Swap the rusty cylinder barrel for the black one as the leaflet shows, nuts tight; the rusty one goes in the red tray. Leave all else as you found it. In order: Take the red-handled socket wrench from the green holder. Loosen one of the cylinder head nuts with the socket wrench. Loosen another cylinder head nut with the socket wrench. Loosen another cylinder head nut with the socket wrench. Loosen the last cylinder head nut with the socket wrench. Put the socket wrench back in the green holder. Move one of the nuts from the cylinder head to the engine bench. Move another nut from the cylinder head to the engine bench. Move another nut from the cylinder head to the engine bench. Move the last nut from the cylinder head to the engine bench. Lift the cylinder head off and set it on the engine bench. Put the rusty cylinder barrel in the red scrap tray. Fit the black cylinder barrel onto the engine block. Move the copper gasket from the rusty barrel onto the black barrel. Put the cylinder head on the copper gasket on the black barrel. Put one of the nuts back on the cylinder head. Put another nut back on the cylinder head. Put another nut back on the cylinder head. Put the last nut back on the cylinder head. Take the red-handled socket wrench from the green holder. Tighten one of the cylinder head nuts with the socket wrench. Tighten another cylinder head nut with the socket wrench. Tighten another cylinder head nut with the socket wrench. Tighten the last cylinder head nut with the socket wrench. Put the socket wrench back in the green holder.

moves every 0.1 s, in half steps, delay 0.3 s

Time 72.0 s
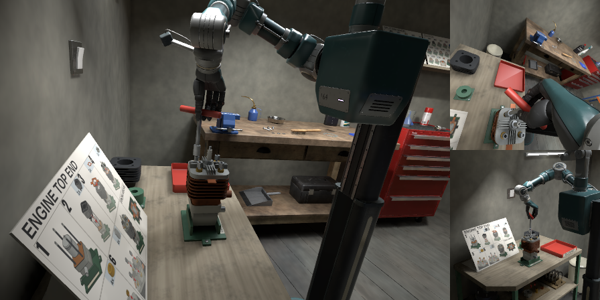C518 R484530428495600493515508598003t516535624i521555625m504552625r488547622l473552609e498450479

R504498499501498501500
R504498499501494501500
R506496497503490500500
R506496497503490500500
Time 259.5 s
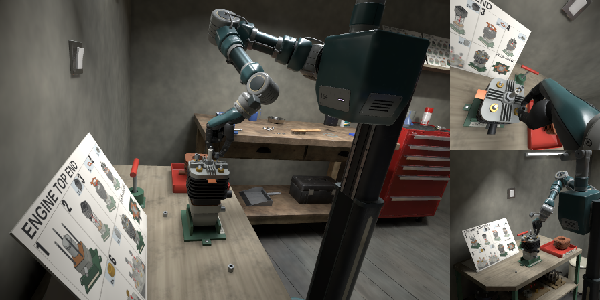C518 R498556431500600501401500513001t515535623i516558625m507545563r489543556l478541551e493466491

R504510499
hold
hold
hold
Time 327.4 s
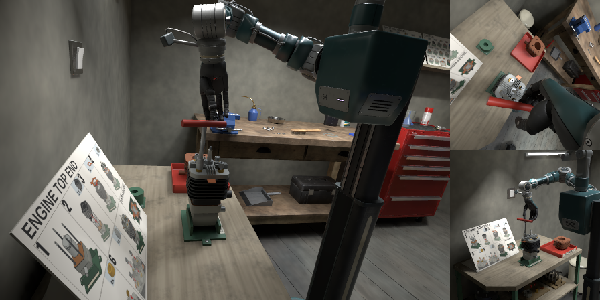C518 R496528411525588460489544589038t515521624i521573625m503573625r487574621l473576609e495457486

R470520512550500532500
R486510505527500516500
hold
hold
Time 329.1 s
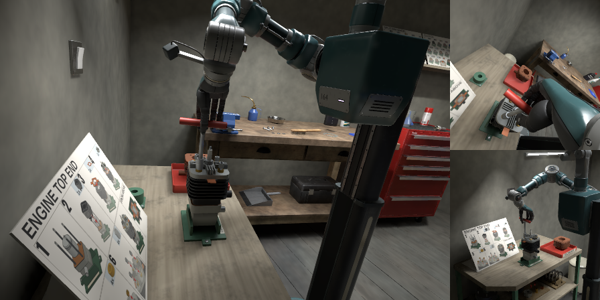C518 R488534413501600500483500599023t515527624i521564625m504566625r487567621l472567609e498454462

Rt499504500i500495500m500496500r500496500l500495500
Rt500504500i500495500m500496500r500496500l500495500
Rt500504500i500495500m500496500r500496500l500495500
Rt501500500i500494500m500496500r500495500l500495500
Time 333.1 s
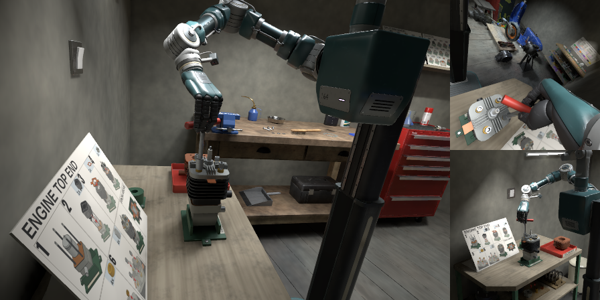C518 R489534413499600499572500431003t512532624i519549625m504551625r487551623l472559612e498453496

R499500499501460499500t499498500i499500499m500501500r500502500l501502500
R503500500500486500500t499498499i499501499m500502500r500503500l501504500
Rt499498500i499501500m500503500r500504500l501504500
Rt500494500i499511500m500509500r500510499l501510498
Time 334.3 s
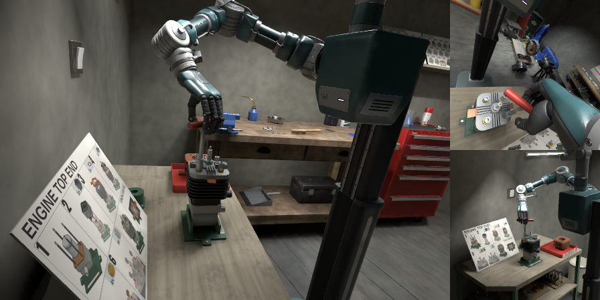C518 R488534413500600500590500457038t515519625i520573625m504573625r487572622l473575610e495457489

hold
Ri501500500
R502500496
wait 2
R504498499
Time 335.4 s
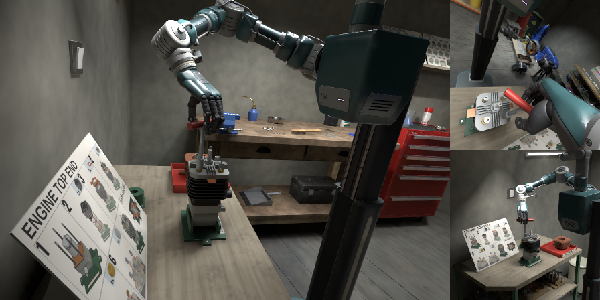C518 R488534413500600500590500457038t515520625i521573625m504573625r487574621l472576610e495457489

R503462497500476500500
R502476496500448500500e498498455
R500492497501424501500
R502498496501410501500
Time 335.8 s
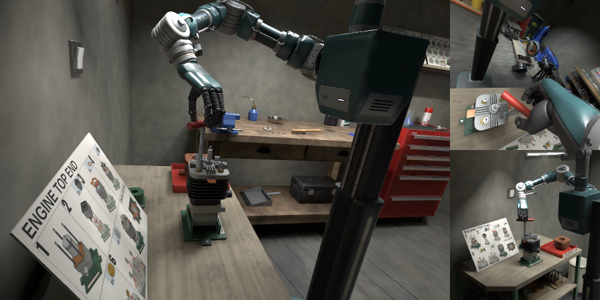C518 R488529413500600500592500460038t515520625i521573625m504573625r487574621l472576610e496455489

R503498497500408500500
R504500499501406499500
R501500499503406500500
R501500499501406501500e510494446
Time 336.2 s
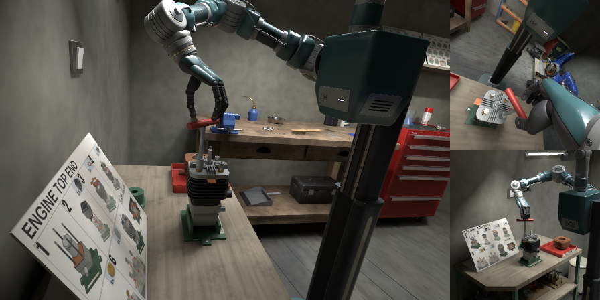C518 R488525413499600499600501507038t515520625i521573625m504573625r487574621l472576610e496456478

R503500497501406501500
R503500497500406500500
R503498497500406500500
R501500499500408500500
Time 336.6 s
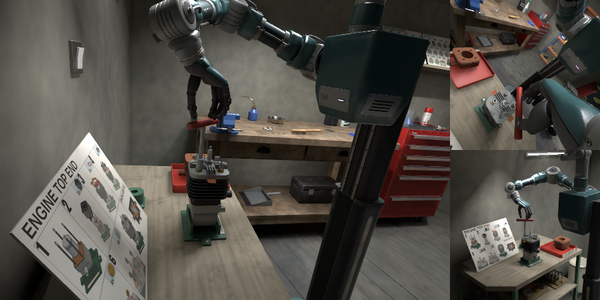C518 R488526413500600499573500568038t515520625i521573625m504573625r487574621l472576610e497456466

R501500499501408501500e510476499
R501500499501406501500
R503498497500406500500
R503498497501406499500
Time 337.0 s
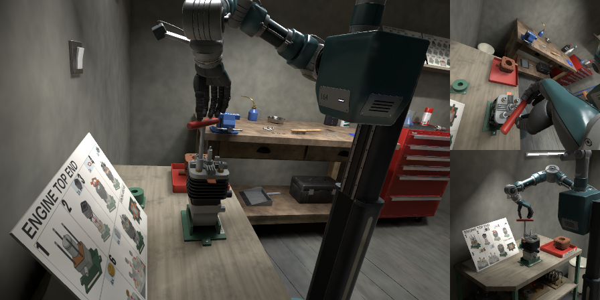C518 R487526412500600499507501600038t515520625i521573625m504573625r487574621l472576610e499452463

R501500499501408499500
R501500499500410500500
R501504499500418500500e502486551
R504518499500444500500
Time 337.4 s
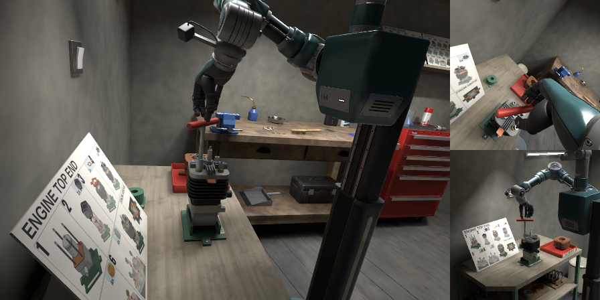C518 R487525412500600500449500586038t515520625i521573625m504573625r487574621l472576610e500448467

R504534499500472500500
R503540497500490500500
R502536496
R503520497
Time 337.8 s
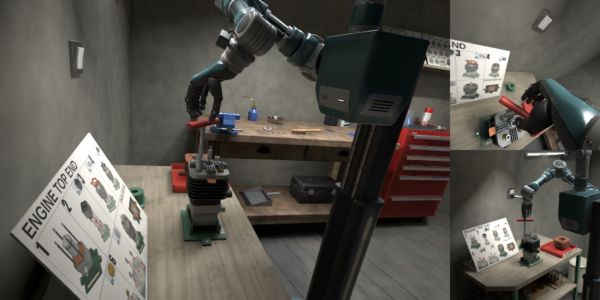C518 R487527412500600500411500546038t515520625i521573625m504573625r487574621l472576610e500446476

R503506500
hold
hold
Rt500504500i500497500m500497500r500497500l500498500
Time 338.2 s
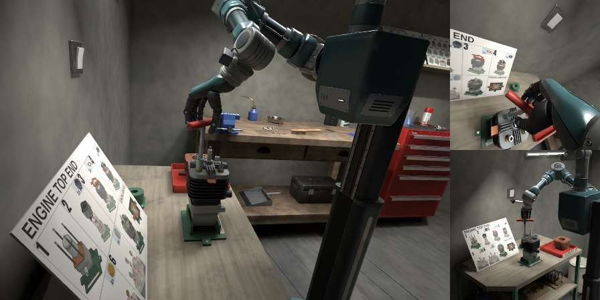C518 R487534412500600500409500542038t515520625i521573625m504573625r487574621l472576610e498450475

Rt500506500i500496500m500496500r500495500l500496500
Ri500496500m500496500
Rt500505500i500496500m500496500r500495500l500495500
Rt500505500i500496500m500496500r500495500l500495500
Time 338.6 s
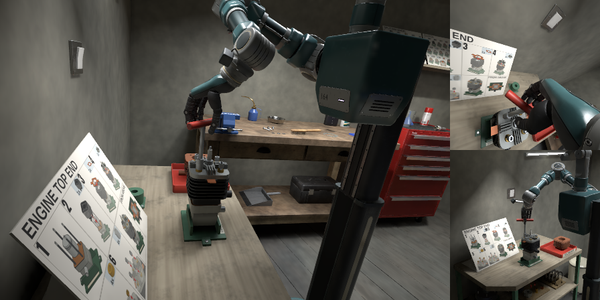C518 R487534412500600500409500542034t515522625i521571625m504571625r487573621l472575610e498450475

Rt500505500i500496500m500496500r500495500l500495500
Rt500505500i500495500m500496500r500495500l500494500
Rt500504500i500495500m500496500r500495500l500494500
Rt500505500i500495500m500496500r500495500l500494500
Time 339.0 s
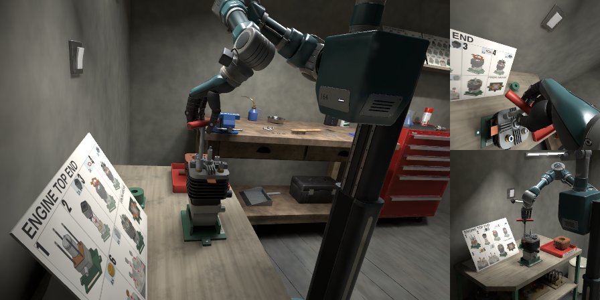C518 R487534412500600500409500542023t515528625i521566625m504566625r487566621l472569610e498450475

Rt500505500i500495500m500496500r500495500l500494500
Rt500505500i500495500m500496500r500495500l501494500
Rt500505500i500495500m500496500r500495500l501494500
Rt500500499i500495500m500496500r500495500l501494499
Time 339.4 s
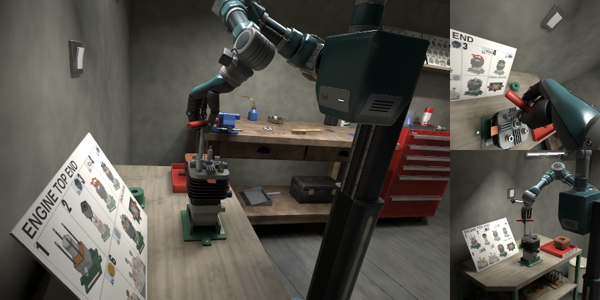C518 R487534412500600500409500542012t515534625i521560625m504561625r487560621l472561610e498450475

Rt500500499i499500500m500495500r500495500l500499499
Rm500495500
Rt500503499i500498499m499500500r500497500l500501500
Rt501517495i500490497m500497498
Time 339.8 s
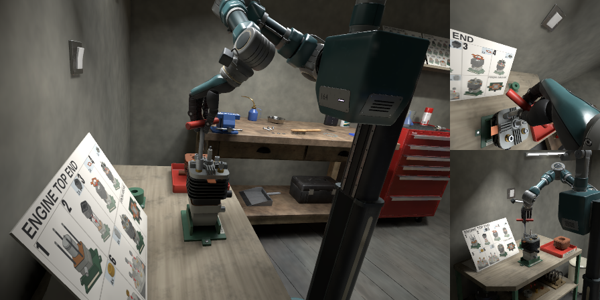C518 R487534412500600500409500542007t515534625i521556626m504557625r487554622l472555609e498450475

Rt503529488i499484494m501494496
Rt504535483i498481492m501491495r501495498l501499500
Ri499483492r501494497l501498499
Rt500525489i498488495m500493497
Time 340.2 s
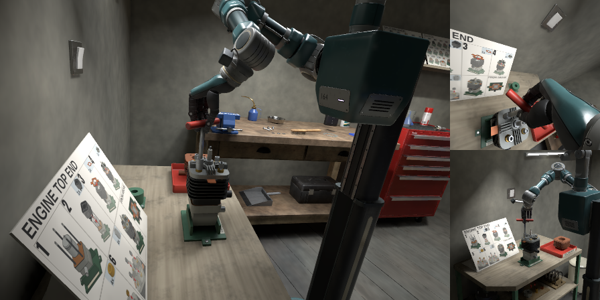C518 R487534412500600500409500542005t516535624i521555625m504556625r487551622l472556609e498450475

Rt499522491i498489496m500494498r501496498
Rt498521491i502488495m501494497r501498499l500501500
Rt498522491
hold
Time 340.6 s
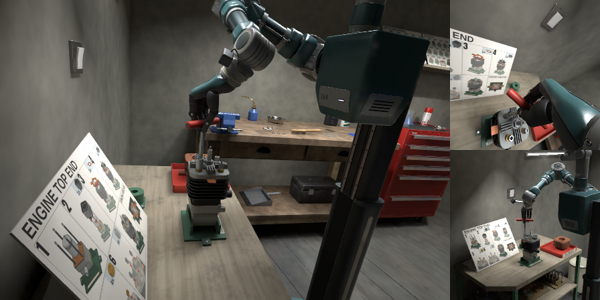C518 R487534412500600500409500542000t518539624i519553625m504554625r487548621l473554608e498450475

R501498499500516500500
R501498499500540500500t497522491i499489496
R501498499501568501500
R501498499501588501500t497524489l501498500
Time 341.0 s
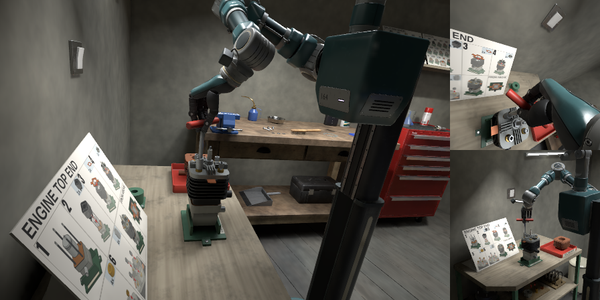C518 R487534412500600500410500543000t518538624i521552625m504555624r488549621l473556609e498450474

R503500500501600501500t500529487m500493497r501494497l501495499
R506500500500606500500t504534484l500490497e498524460
R508498500500610500500t509537483i499497498r501489495l497488498
R511498497501612501500t512538483i500499499m501494497l495489498
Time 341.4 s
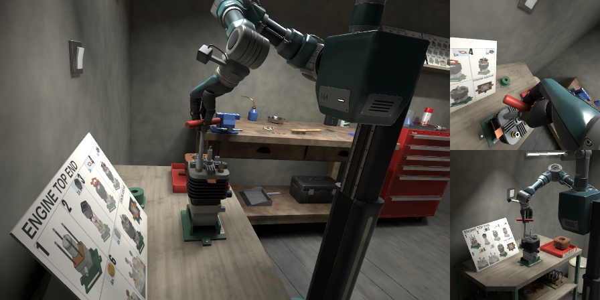C518 R486534412500600500435500576001t513535624i521548624m504555624r487553623l474565610e498453468

R510498496501602501500t514538483i499500500l494490499
R511498495500586500500t515538483r501487494l493491499
R511498492499562501500t517538483r501489495l492494499
R510498490499536501500t519538483i501500500l490497499
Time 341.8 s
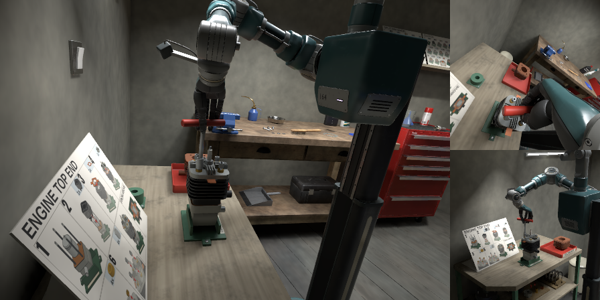C518 R486534414500600500500500600002t507533624i520545622m504555625r488558624l477574610e497458462

Rt521537483r499489495l488497500
R510498490t523537483i501501500r499489495l486494501
Rt523536483i499490494m499495498l486489501
R510498490499508499500t523530488i499493497m499496499r498491496l485496501
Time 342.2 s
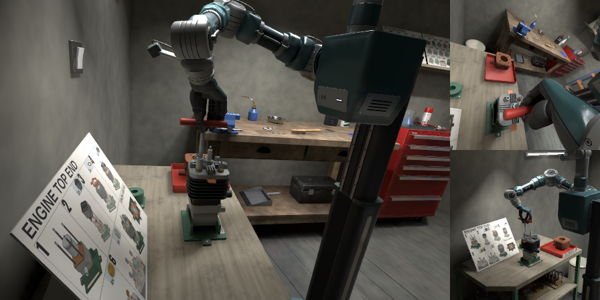C518 R486534414500600501537500593001t505534623i520545622m505556625r489562624l479581608e496461462

R509498492499500499500t521526491i500499500m500497500r498492497
R510498490499484501500t519523492i500502501r498493497l486495501
R509498492499464501500t517520494i500502501m500498499r499493497l489495501
R507498493500450500500t514517495m500498499r499494497l492495501
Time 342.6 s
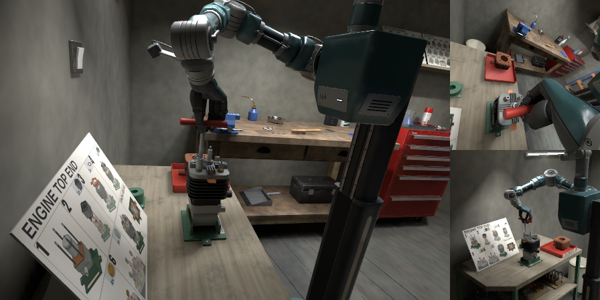C518 R486534414500600500533500594001t508535623i520545622m504557626r489563623l476583608e496461462

R506496494501444499500t509514496l495492501
R504496496501452499500t506511496r500497499l499491500
R503496500500466500500t503509497i499494497m500495498r500497499l504496500
R501498499500480500500t501508497i499494497l505495500
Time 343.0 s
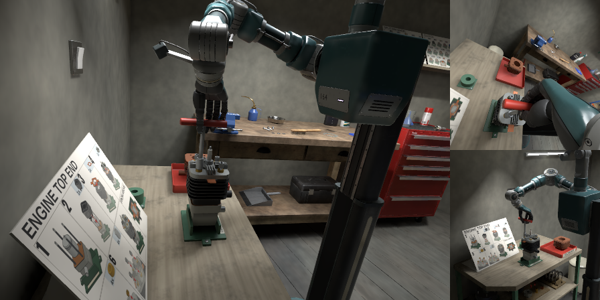C518 R487535413500600500504500600001t517539624i521551625m504559626r487561621l469579609e496459462

R501498499t500505499i500495498m500497499
Rt498503499r500501501l501499500
Rt497503499i499493498l500499500
Ri499492497
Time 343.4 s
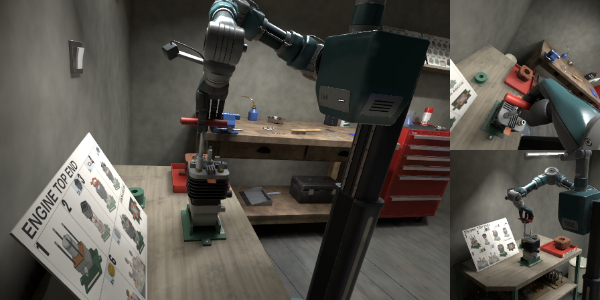C518 R487534413500600500482500598000t519539624i521552624m504557626r487558620l472570610e497458462

hold
hold
R503490497e504490499
R503474497
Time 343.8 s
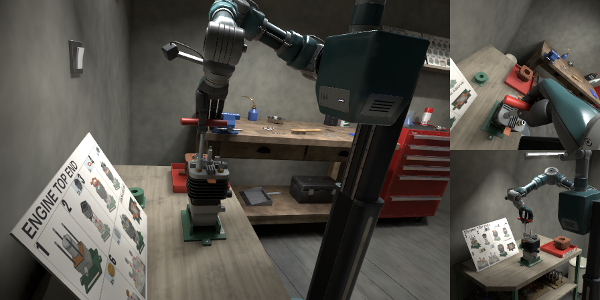C518 R487534413500600500482500598001t517537624i521550624m504557626r487559621l472570610e497458463

R504468499499494501500
R506470500496486501500
R520478503494478500500
R539484506493468501500t498507498i499493497m501497498r500499500
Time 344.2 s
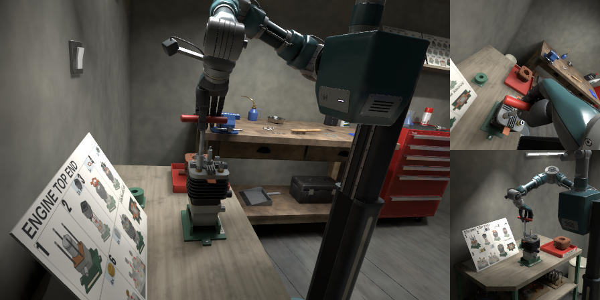C518 R487531412500600500481500598001t517537624i521550624m504557626r487559621l472570610e498455463

R556488510493460501500i499492496
R566490511492456500500t498508498i499491496m500496498
R556496510492462500500i499492496r500499500
R535508505494476500500
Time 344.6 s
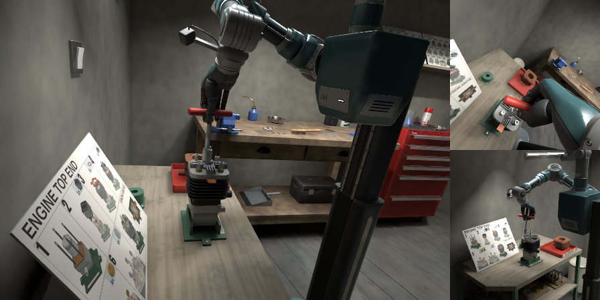C518 R494527414499600495460505592001t517537624i521549624m504557626r487558621l472570610e499450469

R517512500499490499500
Ri500494497r500499500l500499500
hold
R504498499500500500500
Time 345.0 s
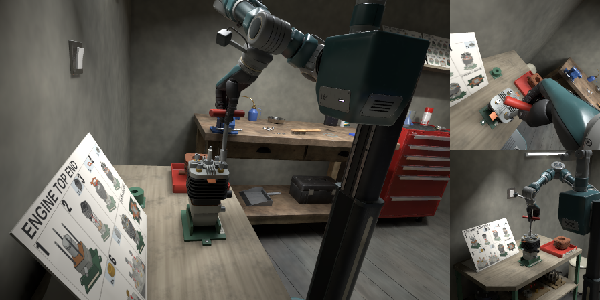C518 R501528415501600490444508582001t516537624i520549623m504557625r487558621l472569610e499449472

hold
R503498500501496501500
R501498499506488503500
R503498500507484504500
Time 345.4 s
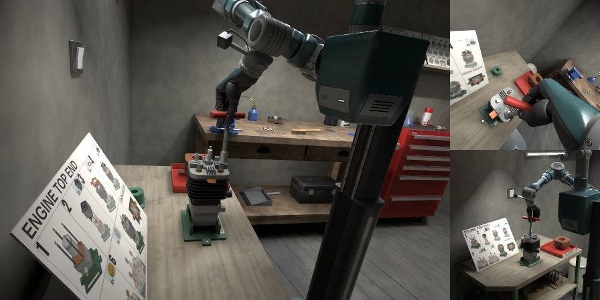C518 R502528415501600491443508582001t516537624i520549623m503557625r487557621l472569610e499449472

R503498500508484506500
R503498500507488504500
hold
hold
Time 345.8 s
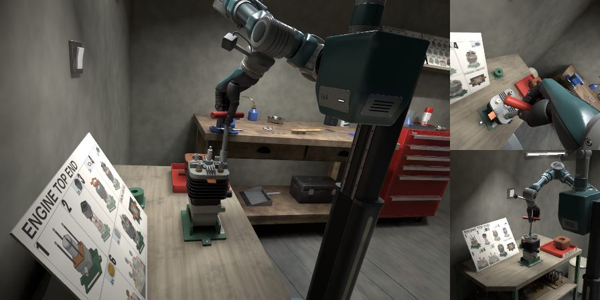C518 R502528416499600495436503576001t516537624i520549623m503557625r487557621l472569610e499448471

R501500499503514500500
R501502499504528499500
R500502497506536497500
R500502497504534499500
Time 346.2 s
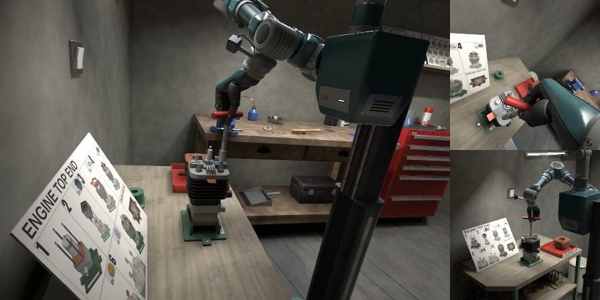C518 R501528416498600497436501577001t516537624i520549623m503557625r487557621l472569610e499448470

R500500497503522500500
R501500499
R503498500
hold
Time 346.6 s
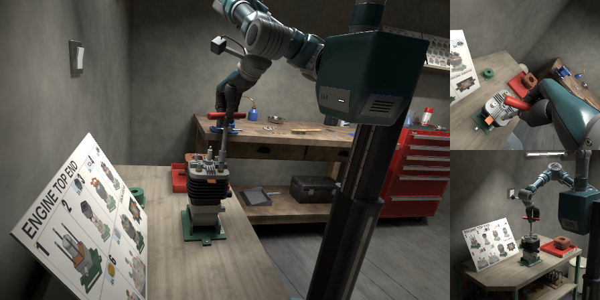C518 R501529416499600500454499589001t516537624i520549623m503557625r487557621l472569610e499450466

hold
hold
R501498499500512500500t498509497i500493497r500499500l500499500
R503498500500524500500e500500494
R503498500500528497500
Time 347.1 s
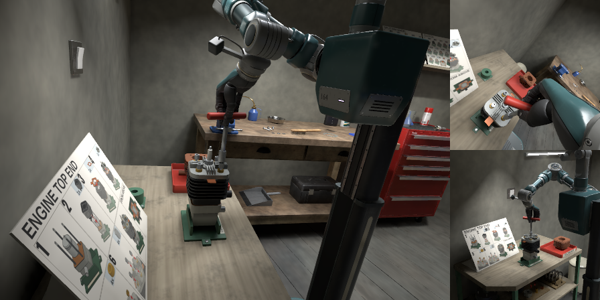C518 R501529416499600500455499589001t516537624i520549623m503557625r487557621l472569610e499450466

R504498499500526497500
R504498499500518500500
hold
hold
